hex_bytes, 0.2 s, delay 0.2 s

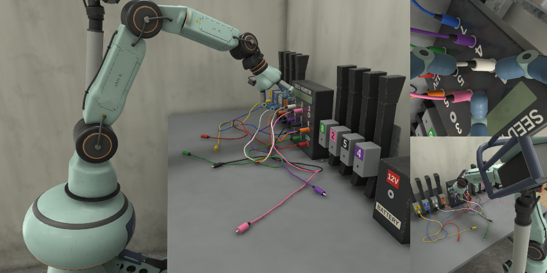R 270 287 1122, 59 81 6, 80 -59 8, 39, tips 0 -31 134, 22 13 132, -22 13 132. Base. Camera 447, -2 33 94, 100 6 0

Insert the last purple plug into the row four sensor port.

7FD8207BE800800800C528008497FC800800800800800800800800800
